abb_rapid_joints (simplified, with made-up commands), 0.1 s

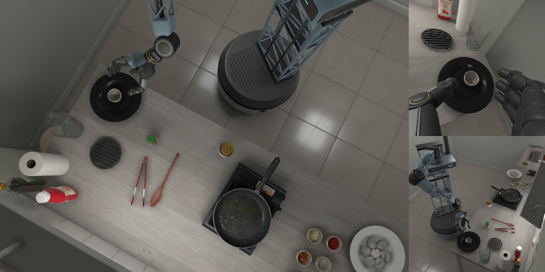R joints 34 84 44 106 9 -55 10, 852 31 160, 82 -1 -58, 24 -90 35, 84, tips 0 -55 176, 30 53 178, 0 52 178, -30 53 178. Torso joints 829. Camera 699 523 1260, -6 -12 -99, -91 40 1
MoveAbsJ [34.2,83.6,44.0,106.2,9.0,-54.8,9.5], v10, fine, tool0;
g_MoveTo 84.4;
Set_thumb [0.0,-55.3,176.0];
Set_index [30.3,52.5,177.9];
Set_middle [0.0,52.5,178.1];
Set_ring [-30.3,53.3,177.7];
Set_torso [829.0];

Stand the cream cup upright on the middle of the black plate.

MoveAbsJ [34.2,83.4,44.0,106.5,9.1,-54.9,9.6], v30, fine, tool0;
g_MoveTo 85.1;
Set_thumb [0.0,-55.5,176.0];
Set_middle [0.0,52.7,178.0];
Set_ring [-30.3,53.4,177.6];
